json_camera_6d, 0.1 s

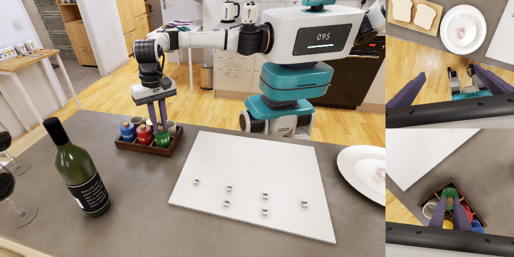R -111 -2 721, 5 80 60, -88 32 -36, 20. L 634 -184 541, 5 80 60, -99 12 -9, 128. Base. Camera 1445, -5 -80 -60
{"right": {"position": [-0.111, -0.002, 0.721], "rotation": [0.475, 0.512, -0.716, -0.879, 0.319, -0.355], "gripper": 0.020}, "left": {"position": [0.634, -0.184, 0.541], "rotation": [0.144, 0.591, -0.794, -0.988, 0.125, -0.087], "gripper": 0.128}, "base": [0.000, 0.000, 0.000]}

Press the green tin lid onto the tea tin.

{"right": {"position": [-0.112, -0.001, 0.721], "rotation": [0.475, 0.511, -0.716, -0.879, 0.319, -0.355], "gripper": 0.010}, "left": {"position": [0.634, -0.183, 0.541], "rotation": [0.144, 0.591, -0.794, -0.988, 0.125, -0.087], "gripper": 0.128}, "base": [0.000, 0.000, 0.000]}
